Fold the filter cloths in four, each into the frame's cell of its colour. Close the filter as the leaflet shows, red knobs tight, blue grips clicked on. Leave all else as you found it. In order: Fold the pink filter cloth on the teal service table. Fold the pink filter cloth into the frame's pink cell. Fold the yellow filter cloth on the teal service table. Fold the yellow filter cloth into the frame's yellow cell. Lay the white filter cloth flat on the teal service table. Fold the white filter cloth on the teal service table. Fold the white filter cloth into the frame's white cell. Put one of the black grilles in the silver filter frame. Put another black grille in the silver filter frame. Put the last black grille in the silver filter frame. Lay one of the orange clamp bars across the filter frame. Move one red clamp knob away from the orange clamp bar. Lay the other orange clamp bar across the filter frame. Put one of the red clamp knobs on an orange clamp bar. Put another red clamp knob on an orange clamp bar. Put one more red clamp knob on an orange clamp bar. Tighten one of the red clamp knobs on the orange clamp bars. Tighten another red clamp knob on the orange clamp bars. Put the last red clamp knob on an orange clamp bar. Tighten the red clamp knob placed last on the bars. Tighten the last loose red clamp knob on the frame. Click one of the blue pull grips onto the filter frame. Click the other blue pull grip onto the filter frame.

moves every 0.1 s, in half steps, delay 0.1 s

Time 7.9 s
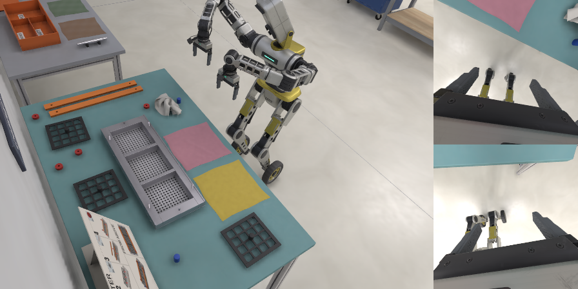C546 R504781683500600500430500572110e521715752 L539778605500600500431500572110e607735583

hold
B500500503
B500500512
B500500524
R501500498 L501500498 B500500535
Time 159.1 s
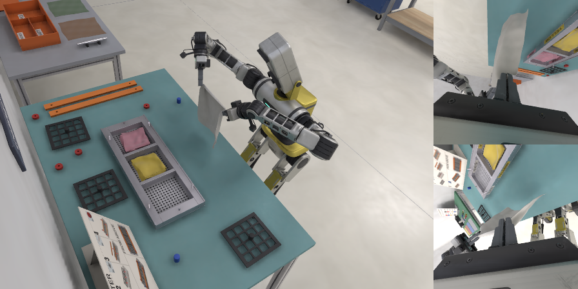C546 R505747576507574434498567574002e519750667 L533748533451565558421496438002e621718462

R500504500500506494500 L503498499
R499502502
hold
hold
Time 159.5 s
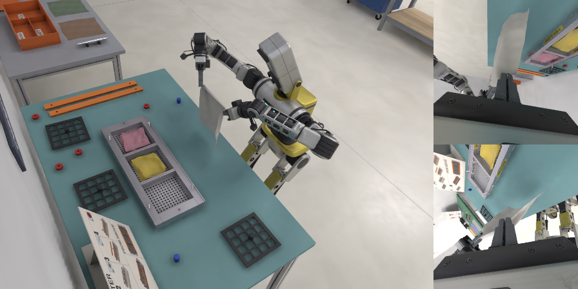C546 R505748576508574433502567574002e520751667 L534748533451566557422496438002e621717462

hold
hold
hold
hold
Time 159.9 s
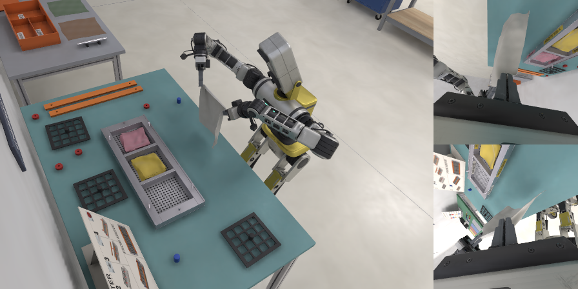C546 R505748576508574433502567574002e520751667 L534748533451566557422496438002e621717462

hold
hold
R510500508 L511500506
R522500517 L522500515
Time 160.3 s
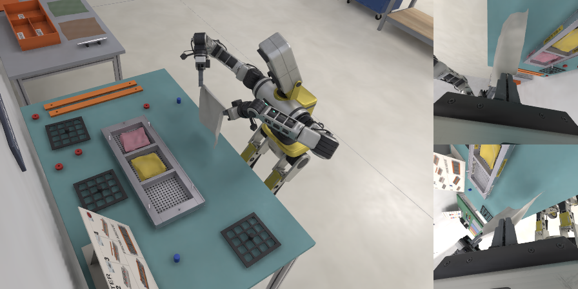C546 R506748577508574433503567574002e520751668 L534748533451566558422496438002e622717462

R534500523 L535502522
R539504527 L541504526
R543506529 L543506527
R543506529 L543506527e529486509
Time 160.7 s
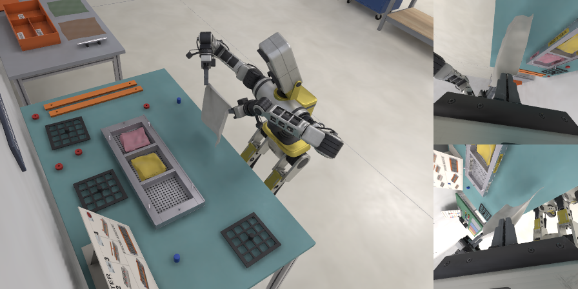C546 R514749582508574433502567574002e525753673 L542749538451566557422496438002e626716463

R541508528 L541506526500500500500e529486509
R541508528 L541508526
R543510529 L543512527
R544514530 L544514530
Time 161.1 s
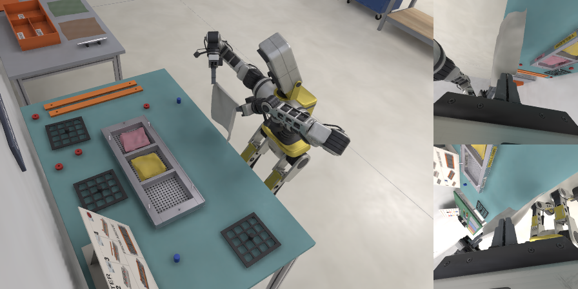C546 R523751588508574433502567574002e532756678 L551751544451566557422496438002e632713465

R544520530 L544518530
R543524529e543528523 L543522527
R532526523e536528518 L533528519e516490508
R520532514 L521532512
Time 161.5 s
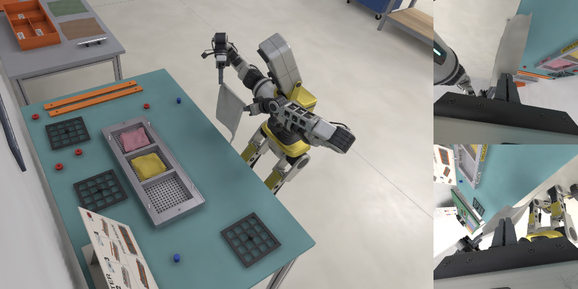C546 R531755593508574433503567574002e540762683 L560755550451566557422495438002e636711466

R510544508502498501500 L511544506499502497500
R504556506504498500500 L505554504497502497500
R501550503506498500500 L502550501497502497500
R498538499 L499540497497502497500
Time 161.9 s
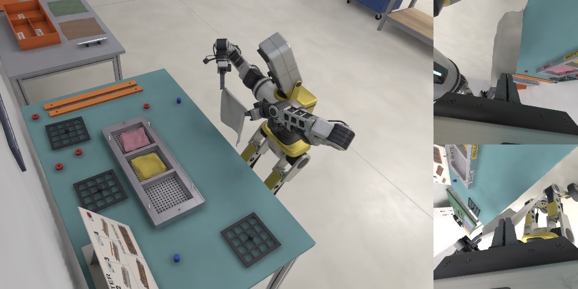C546 R533766594509575435502565576002e547765686 L561765551453567557421496439002e634709468

R484526492506498500500 L488528491495502496500
R472518483507498498500 L475518482493504495500
R459512474507500498500 L459512472494504493500
R452508469509500499500 L451508466496502494500
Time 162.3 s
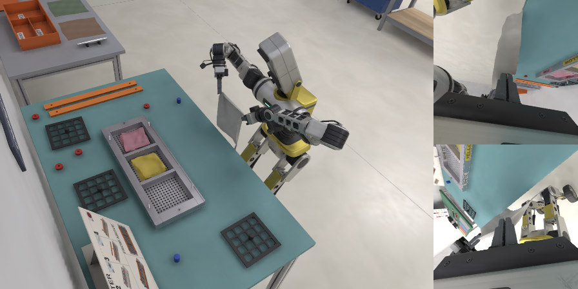C546 R527770591510578438502562579002e542762684 L556770547457571555419497441002e627711466

R452510469509498499500 L452510469496502494500
R454512470507498498500 L456512470494504493500
R457514473507500498500 L459514472494504493500
R464514478509500499500 L462514475494502493500
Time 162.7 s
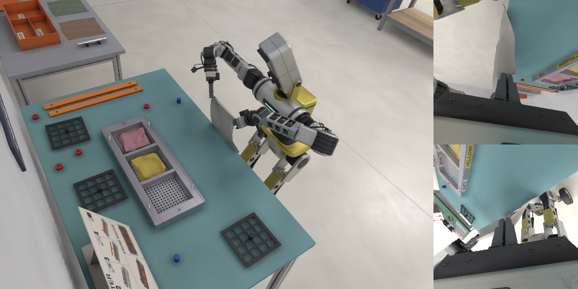C546 R517773584512582444502557582002e531757678 L546773541462575554418499443002e619716464

R480508486 L478510485
R493504495 L493502495
L500498500500500500500
hold
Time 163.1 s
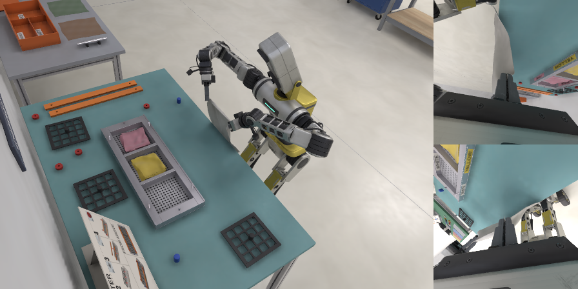C546 R515774582512583446502555584002e528756675 L543774539463577552417499444002e617717464

hold
hold
R485506490504500500500 L486508491497502497500e488500504
R467516479510500497500 L469518480495502492500e472506506
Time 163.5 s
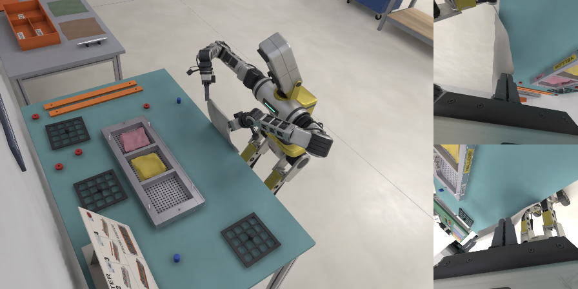C546 R514774582512584446502554584002e527756674 L542774538465578552417499444002e616717464

R460522474510498497500 L460522474495502490500e464512504
R462522475510498497500 L462522475495502492500
R464522478509500499500 L464522476494504493500
R464524478511500500500 L462524475493504491500
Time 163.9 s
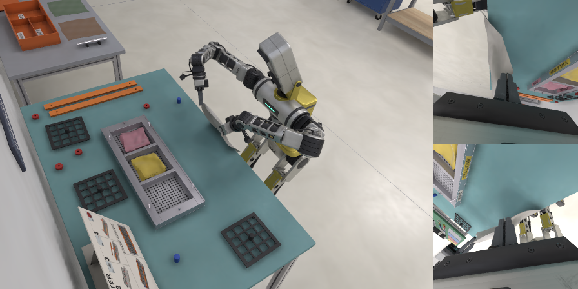C546 R505779576515587453502547588002e519754667 L534779533471582550416503446002e608720465

R464524476511500498500 L462524475493502491500
R464524476510500497500e473488464 L464524476493502491500
R466524477509498499500e475490465 L466524477495502492500
R465522478509498499500 L465526478495504492500
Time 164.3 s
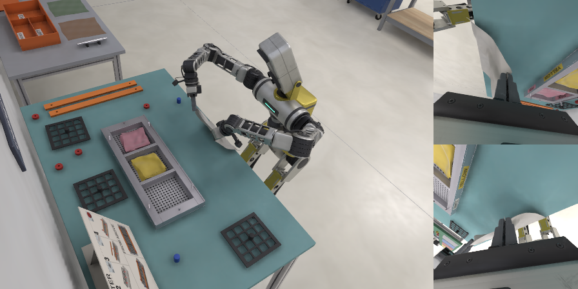C546 R497784571516590460502540591002e512752659 L526784528478586546415507448002e599724467

R465526478510500497500 L465526478495502492500
R465528478510500497500 L467528479495500492500
R468528477509500499500 L467528479493500491500
R468528477509500499500 L467528479493500491500
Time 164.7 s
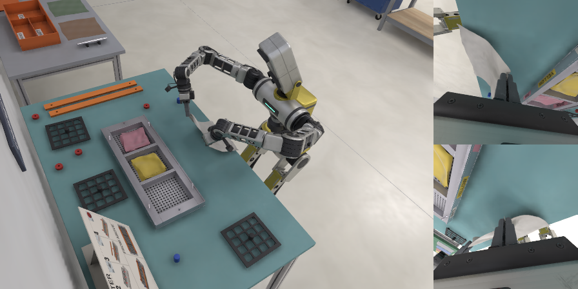C546 R490790566519592467502534594002e507753650 L519790523485589543415510448002e591728470

R467530479509500499500 L467530479495500490500
R467530479511500500500 L467532479495500490500
R469532480511500500500 L469532480495500492500
R469532480510500497500 L469532480495500492500
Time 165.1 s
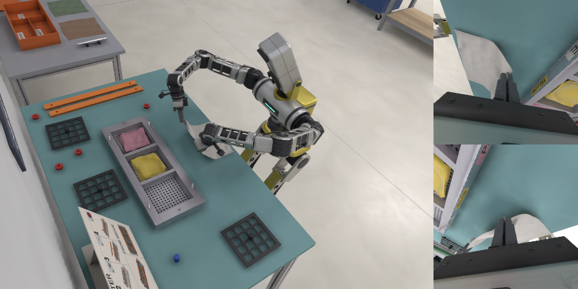C546 R483797562520594474502526596002e503753641 L512797518492592539416515448002e583733474

R469534480510500497500 L469532480495500492500
R471534481509500499500 L471534481493500491500
R472534483507500498500e491500460 L471536481495500492500
R472534483506500500500e491502460 L473536481497500492500e466530532
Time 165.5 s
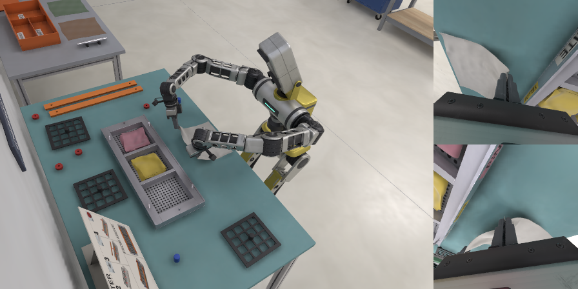C546 R477805558522596480503520598002e500755631 L505804514498593535417518448002e576740480

R471534481506500500500 L473536481496498494500
R475536482506500500500 L472534483495498496500
R479530488504500500500 L479530488498500495500
R486520492 L488520491
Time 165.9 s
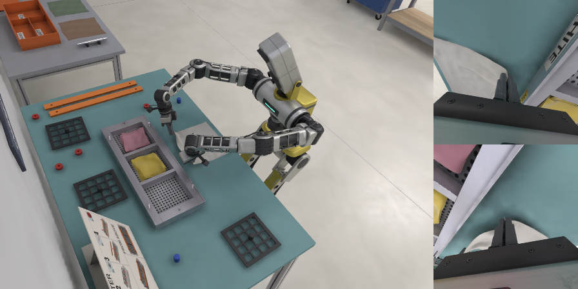C546 R471812554522596484502516599002e499757623 L500812511502594533418521447002e569747487

L495510496498500499500
R501502498
hold
hold
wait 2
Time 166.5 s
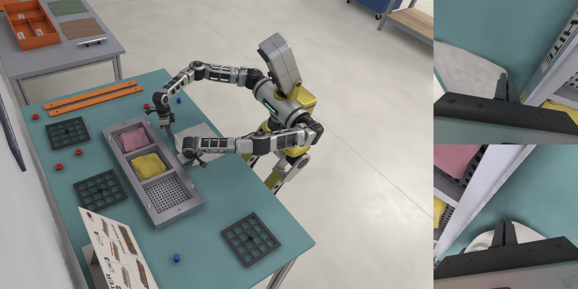C546 R471813554522596484502516599002e499758622 L499813510502594533418521447002e569748488

hold
L498498499
hold
L500500500
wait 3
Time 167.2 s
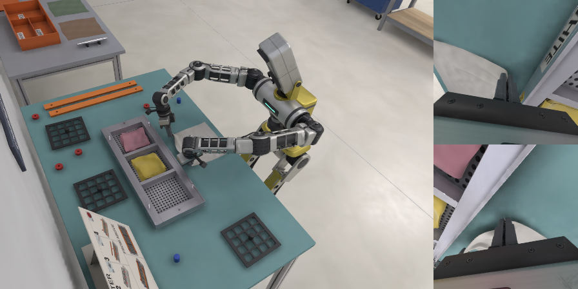C546 R471813554522596484502516599002e499758622 L499813510502594533418521447002e569748488

E504507
E514523
E524539
E525542
hold
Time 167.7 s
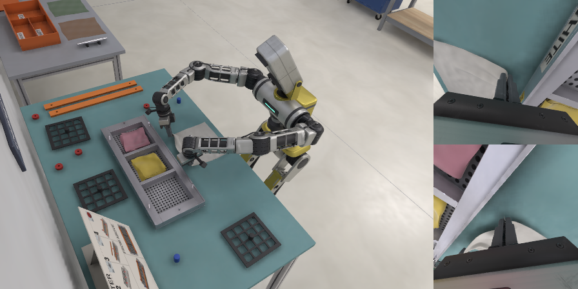C546 R471813554522596484502516599002e499758622 L499813510502594533418521447002e569748488

hold
hold
hold
hold
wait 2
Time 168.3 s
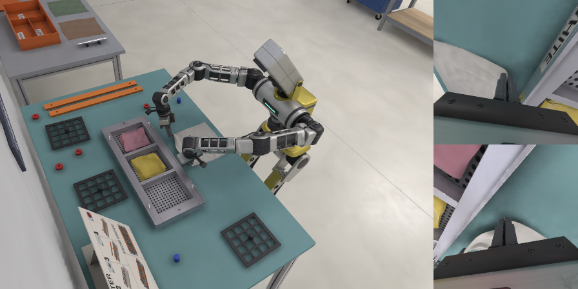C546 R471813554522596484502516599002e499758622 L499813510502594533418521447002e569748488

R497504501 L500504496
R495506502 L503508490
R493508501 L504510488
R494508499 L504508488
R496510500 L504508488
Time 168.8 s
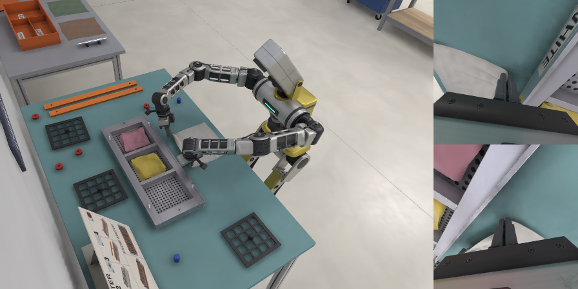C546 R470814554522596484502516599002e499758621 L499814508502594533418521447002e569749487

R495508502502500501510 L501508489500500500510
R495504502502500501509 L502506492500500500509
R495502502500500500514 L500502496500500500520
L498500499
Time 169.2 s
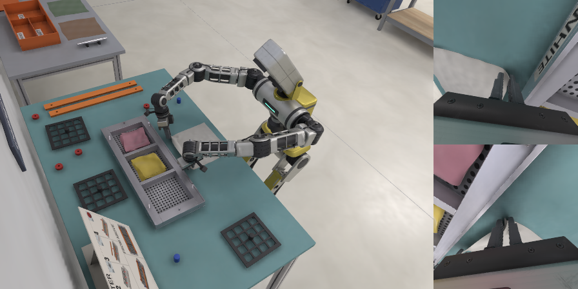C546 R469815554522596484502515599012e499759621 L500816506502594533418520447011e569750486

R498498499500500500511 L498498499501500498507
R495492502 L498490495
R489484504 L498484490
R489480504 L499480488
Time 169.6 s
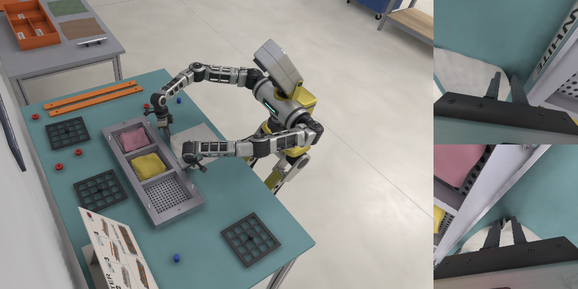C546 R467814554522596484502515599023e499758620 L499814505503594533418521447023e569750487

R490478502500500500503 L497480487499500502503
R489480504 L497480487
R489480504500500500503 L502480487498500499503
R493482505503498504500 L507478490496508500500
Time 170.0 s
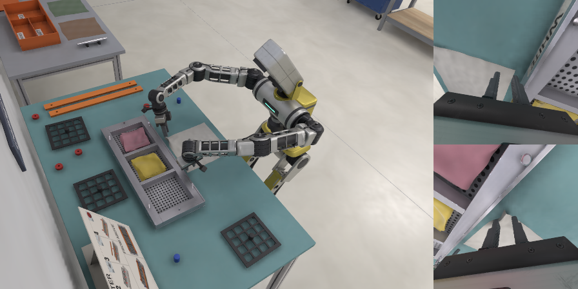C546 R465810555522596484503516599029e499757619 L499810502502594533418520447029e569748487

R498484508505496507505 L514474494492516503505
R501482512506494510500 L523468494487524504500
R503478513507492513505 L529462492483528507506
R504478511507490513500 L531462496483530507500
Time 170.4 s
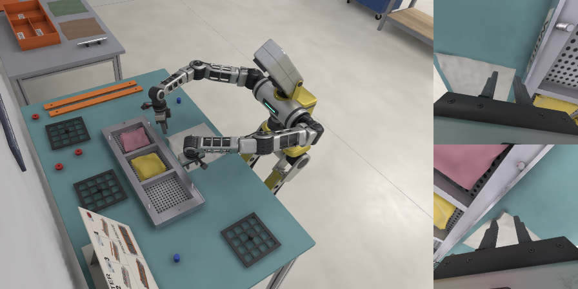C546 R465806557517598488498512599039e499754621 L503804501504597525411515457040e573740484

R504478511509492513505 L532464498481530506505
R502480510509492513500e502478505 L531468500481532506500
R501482507507492513505e504478506 L530472502483532507505
R500484504507492513500 L531480505484530505500e525456499
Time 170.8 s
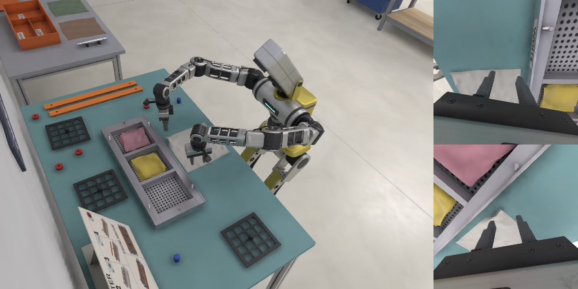C546 R465801559508600495491505599049e500749622 L510796501502599510403505478050e579730481

R499486502507490513500 L530488511484530505500e521462502
R500488500504488509500 L530494515489534504500
R501490498503484504500 L531498518495536502500
R502488496502482501500 L533500523500536500500
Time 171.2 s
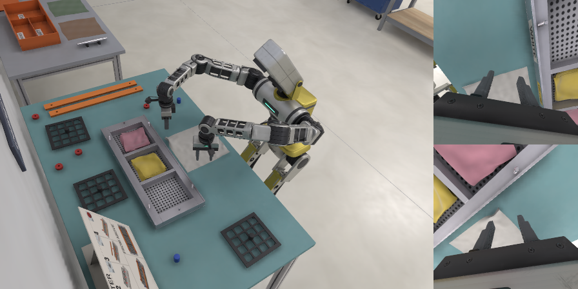C546 R465798559500600500482500598049e500748622 L516794503500600500400500502050e584724480

R502488496500482500500 L535500524500536500500
R504490496500482500500 L537500525500536500500
R505492494500482500500 L538500526501536498500
R507492490500482500500 L541500530501536498500
